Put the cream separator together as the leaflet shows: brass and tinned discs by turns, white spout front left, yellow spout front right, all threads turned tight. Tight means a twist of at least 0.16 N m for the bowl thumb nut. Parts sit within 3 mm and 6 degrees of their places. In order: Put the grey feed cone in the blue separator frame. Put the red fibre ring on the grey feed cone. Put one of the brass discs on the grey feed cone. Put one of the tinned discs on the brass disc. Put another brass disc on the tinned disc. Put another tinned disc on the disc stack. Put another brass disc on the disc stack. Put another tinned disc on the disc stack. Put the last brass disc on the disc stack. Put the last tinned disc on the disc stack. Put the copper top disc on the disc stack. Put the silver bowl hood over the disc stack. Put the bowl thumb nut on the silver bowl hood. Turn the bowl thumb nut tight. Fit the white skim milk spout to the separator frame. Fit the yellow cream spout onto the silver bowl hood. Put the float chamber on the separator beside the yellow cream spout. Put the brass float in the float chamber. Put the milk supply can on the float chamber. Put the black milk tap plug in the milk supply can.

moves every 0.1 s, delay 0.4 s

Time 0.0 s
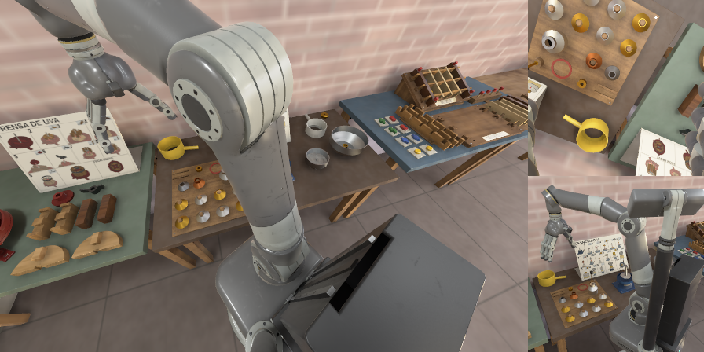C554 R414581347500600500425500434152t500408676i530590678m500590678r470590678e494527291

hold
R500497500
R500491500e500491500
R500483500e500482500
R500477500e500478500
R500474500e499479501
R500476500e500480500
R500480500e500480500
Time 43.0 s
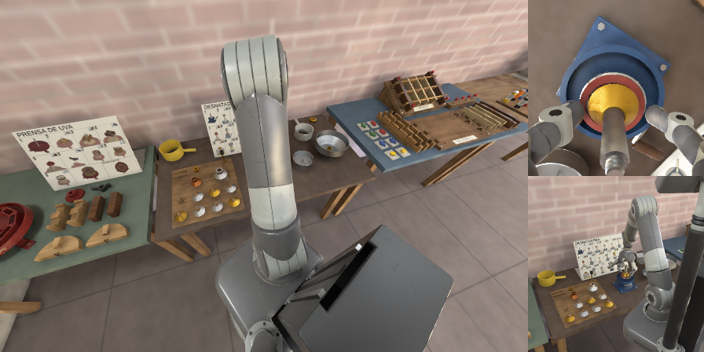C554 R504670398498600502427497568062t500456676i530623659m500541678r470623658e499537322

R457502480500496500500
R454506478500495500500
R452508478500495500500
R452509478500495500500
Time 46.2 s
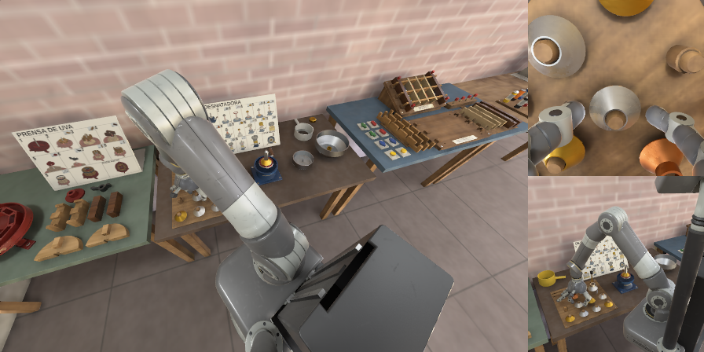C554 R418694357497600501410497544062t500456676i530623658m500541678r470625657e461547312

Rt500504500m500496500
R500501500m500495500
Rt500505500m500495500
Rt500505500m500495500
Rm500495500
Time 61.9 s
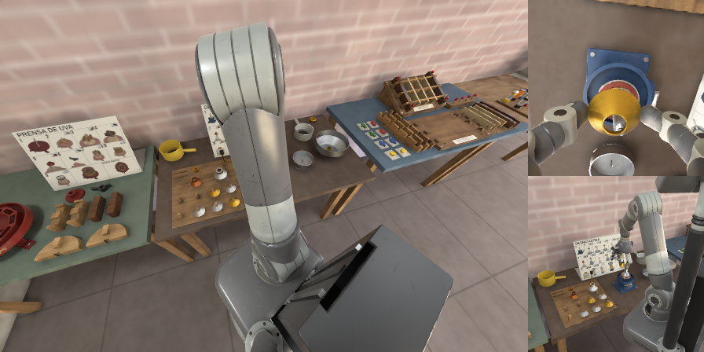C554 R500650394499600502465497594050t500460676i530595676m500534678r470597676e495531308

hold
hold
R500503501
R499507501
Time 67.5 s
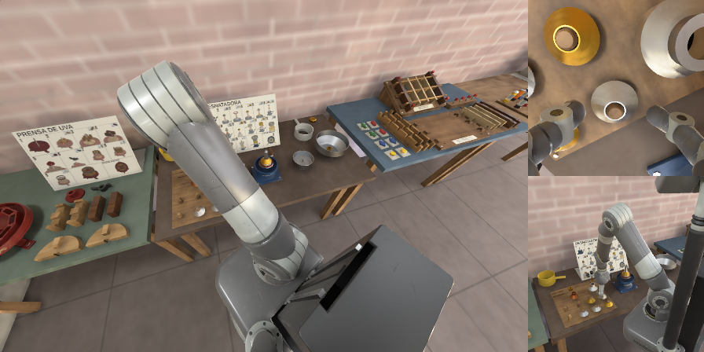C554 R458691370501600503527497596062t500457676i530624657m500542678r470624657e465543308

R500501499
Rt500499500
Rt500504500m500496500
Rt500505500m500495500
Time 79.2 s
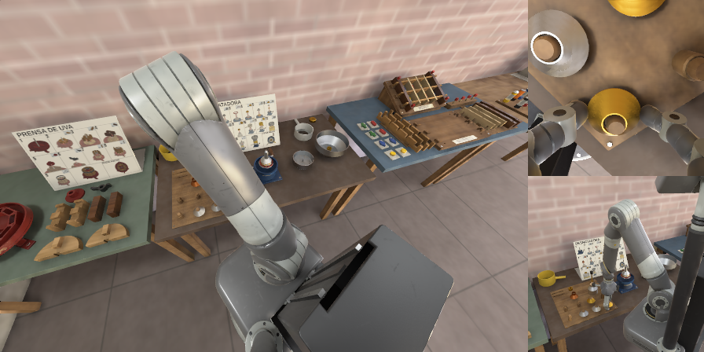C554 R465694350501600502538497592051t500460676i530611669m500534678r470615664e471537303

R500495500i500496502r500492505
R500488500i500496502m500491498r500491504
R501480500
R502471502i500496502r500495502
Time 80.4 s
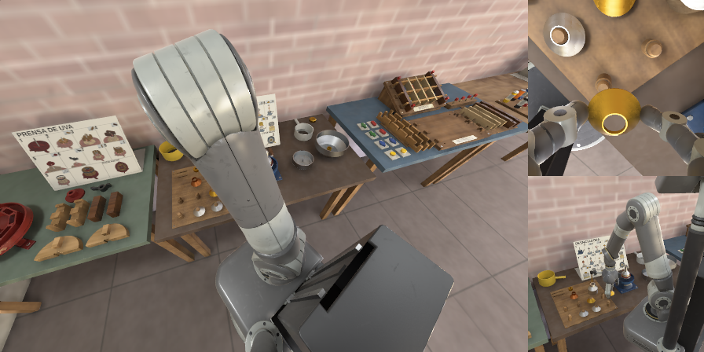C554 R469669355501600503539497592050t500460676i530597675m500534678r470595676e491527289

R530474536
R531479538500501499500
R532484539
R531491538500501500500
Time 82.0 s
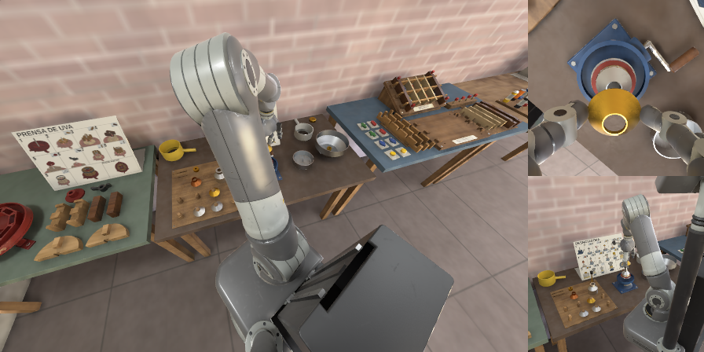C554 R505650398501600503542497591050t500460676i530596676m500534678r470595676e485534310

R500512501
R500519500
R500523500
R500523500
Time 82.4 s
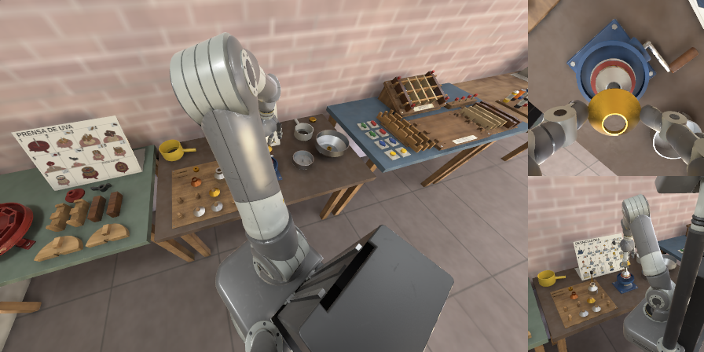C554 R505650398501600503542497591050t500460676i530596676m500534678r470595676e485535311

R500524500
R500524500
R500520500
R500513500
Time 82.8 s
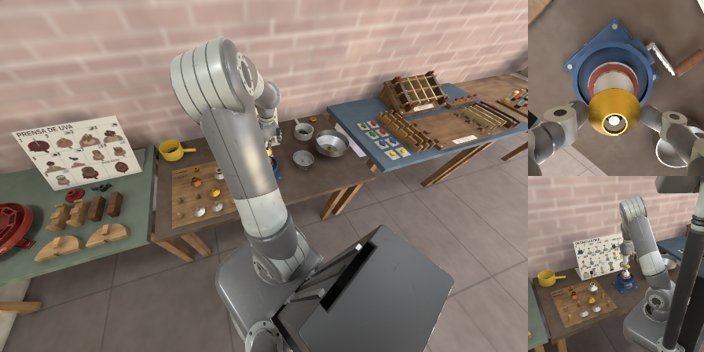C554 R505659398501600502542497591050t500460676i530596676m500534678r470595676e483538316

R500507499t500503499m500496499
R500503500t500501500m500500501
Rt500498500m500502500
Rt500497500m500503500
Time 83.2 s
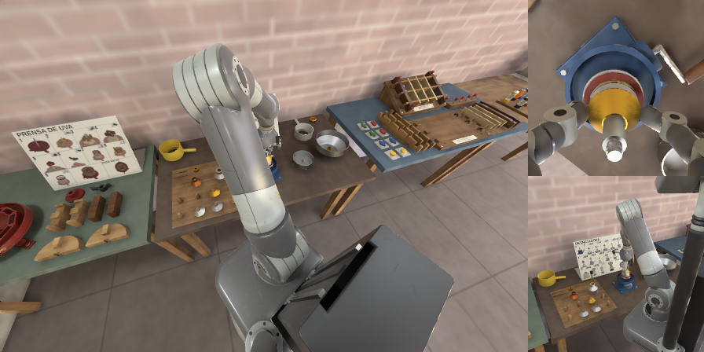C554 R505668398501600502542497591050t500460676i530596676m500534678r470595676e481541320

Rt500496500m500503500
Rm500502500
Rt500499500i500507497m500503500r500507497
Rt500501500i500516491r500516491
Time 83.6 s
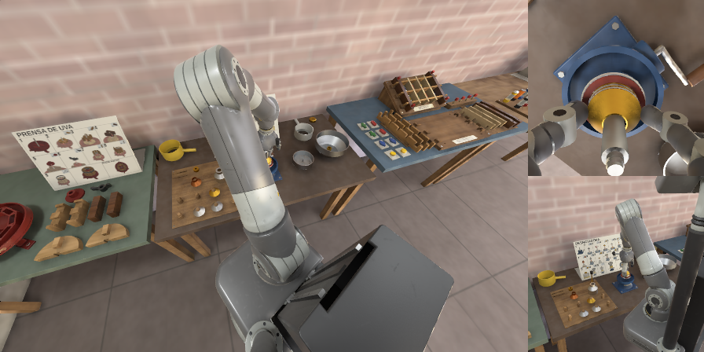C554 R505670398501600503542497591053t500459676i530596676m500536678r470595676e481541321

Rt500501500i500519489r500517491
Ri500519487r500516490
Ri500514489r500514490
Ri500510492r500512491
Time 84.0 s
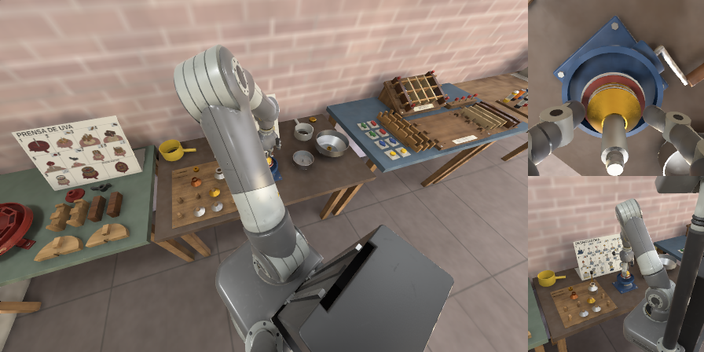C554 R505670398501600503542497591059t500457676i530605671m500540678r470604671e481541321

Rr500509493
R500497500t500499500m500502500r500505496
R500492500
R499483499
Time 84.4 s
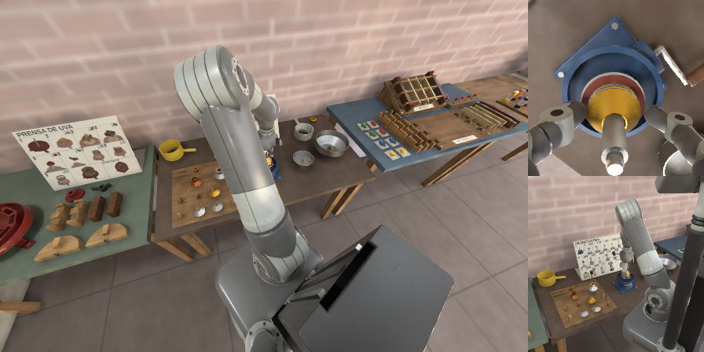C554 R505670398501600503542497591059t500457676i530623658m500540678r470622660e481541321

R498472498
R494463494
R488458489
R481461483499501500500
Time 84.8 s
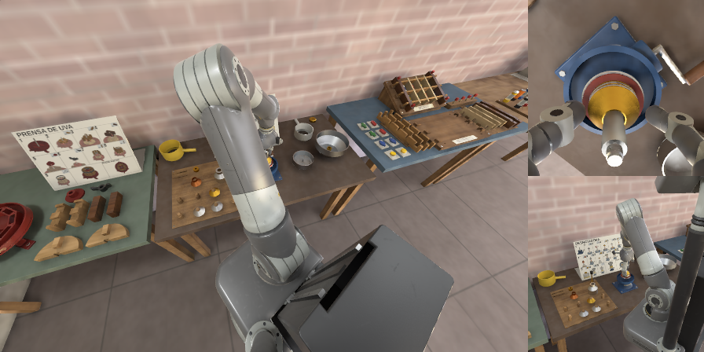C554 R505666398501600503542497591061t500457676i530624657m500541678r470624657e482539318

R473469476
R467481471
R463492467
R461501466499501500500
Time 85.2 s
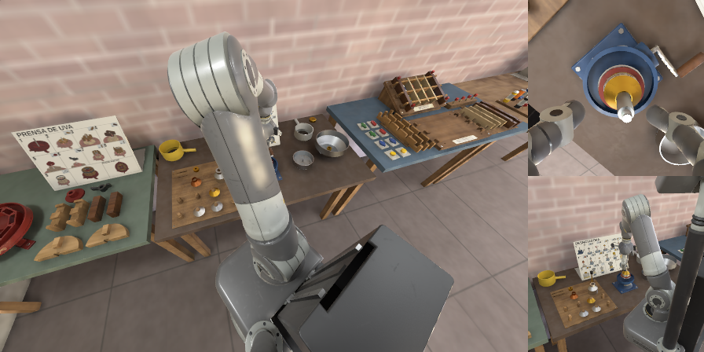C554 R500649393501600503543496590062t500456676i530624657m500542678r470624657e487532305

R461509466
R462515466
R463518467e498499490
R464522468500501500500
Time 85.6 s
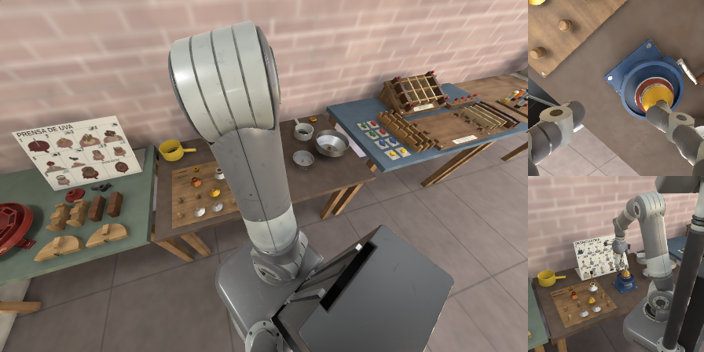C554 R484644380501600503544497590062t500456676i530624657m500542678r470624657e494527292

R465525469
R468528470
R469530471
R470533473499501501500
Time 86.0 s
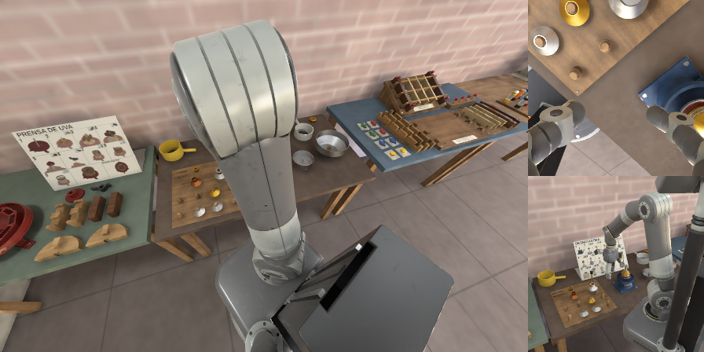C554 R467652365502600503545496589062t500456676i530624657m500542678r470624657e494526287

R472536475
R476536479
R481533483
R488526489
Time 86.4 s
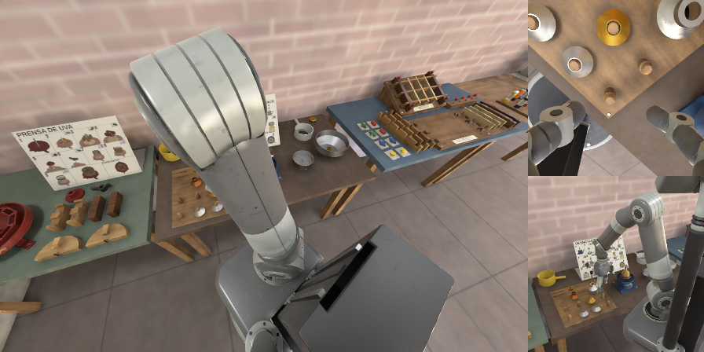C554 R453666352502600503546497589062t500456676i530624657m500542678r470624657e484529286

R493518494
R497510497
hold
hold
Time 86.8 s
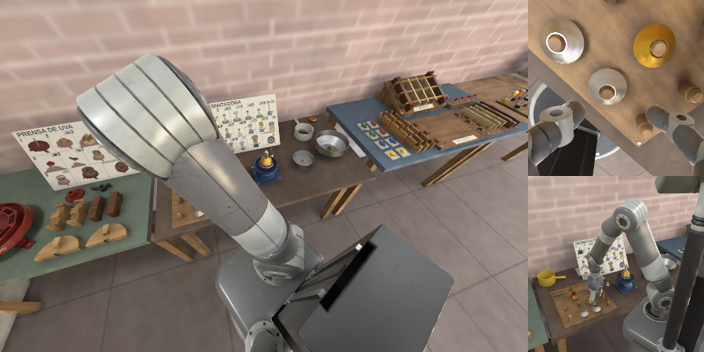C554 R445680344502600502546497589062t500456676i530624657m500542678r470624657e471534287

hold
hold
R501503500
R501507500
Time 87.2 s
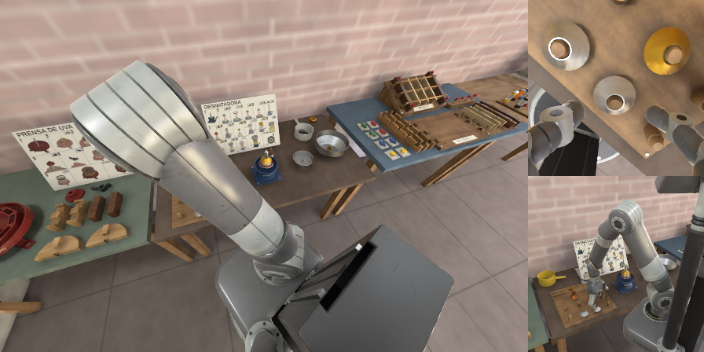C554 R444683343501600502546497589062t500456676i530624657m500542678r470624657e469535288

R501512500
R501516500
R501519499
R501519500501501500500
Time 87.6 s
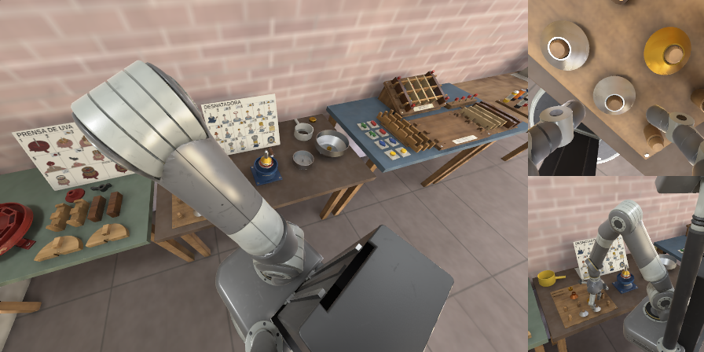C554 R444684343501600502546497589062t500456676i530624657m500542678r470624657e468535289

R501515500
R500509499
R500504500
hold
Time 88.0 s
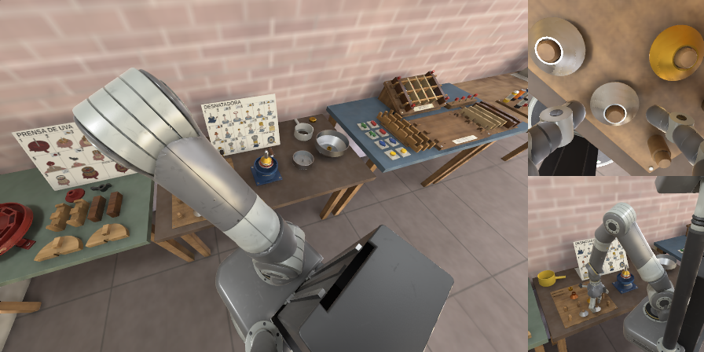C554 R445692343502600503546497588062t500456676i530624657m500542678r470624657e463539293

hold
Rt500504500m500496500
Rt500505500m500495500
Rm500495500
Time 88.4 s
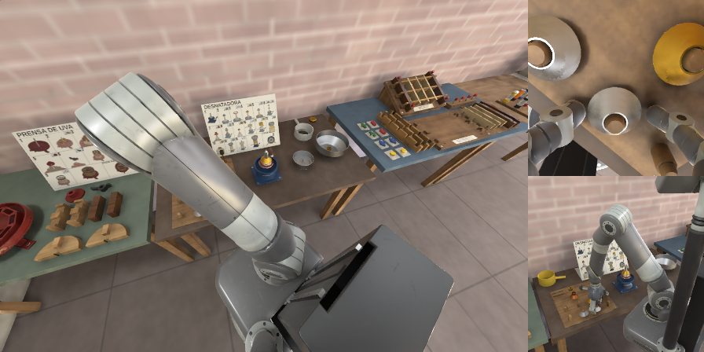C554 R445694343501600503547497588062t500456676i530624657m500542678r470624657e461540294

Rt500505500m500495500
Rt500505500m500495500
Rt500505500m500494500
Rt500501500m500498500
Rt500504499i500498501m500494498r500498501
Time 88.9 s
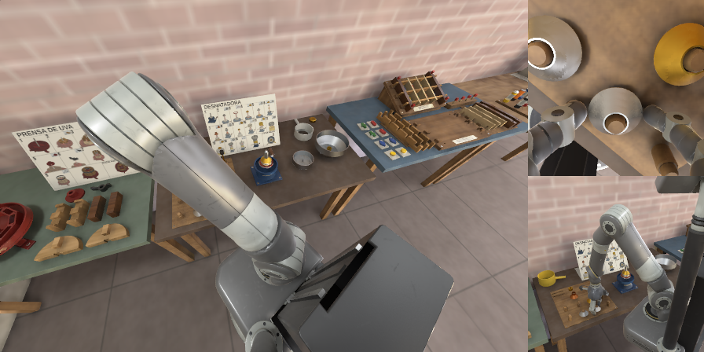C554 R445694343501600502547497588054t500459676i530624657m500537678r470624657e462540294

Rt500506499i500494505m500491498r500493506
Ri500493506r500492507
Rt500507499i500492506r500492506
Ri500492506m500492498r500492506
Ri500492506r500492506
Ri500492505r500492505
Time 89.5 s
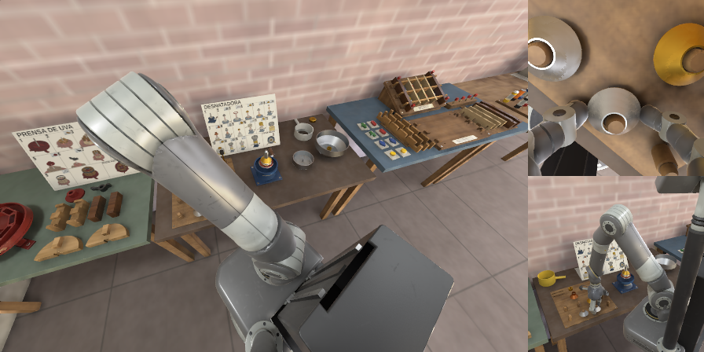C554 R445694343501600502547497588051t500460676i530621660m500534678r470621660e462540294

R500497501i500492505r500492505
R500492501i500492505r500495503
R501484500t500507499i500492505r500494503
R503477501
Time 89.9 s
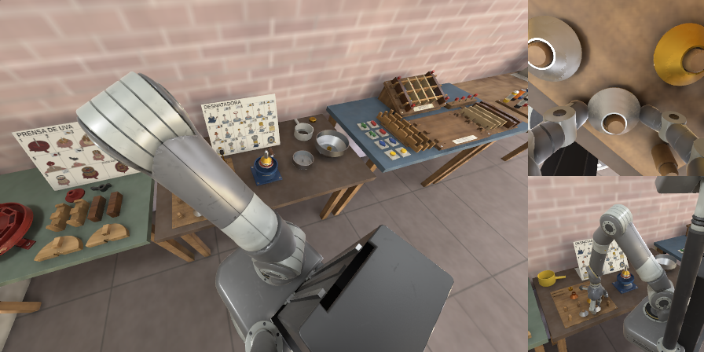C554 R445694343501600502547497588050t500460676i530612667m500534678r470612668e462540294

R507469506500501500500
R513464513500503500500m500491498r500495502
R520463519499504500500r500495502
R525463523499506499500r500495502
